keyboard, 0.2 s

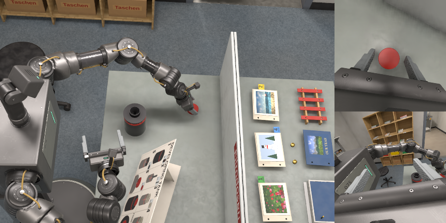R -163 1402 705, -24 17 96, 97 4 23, 110. L 219 1927 1153, 49 87 9, 18 0 -98, 75. Base. Camera 1965, 4 86 50, 100 -5 0

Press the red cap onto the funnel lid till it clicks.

L> f13
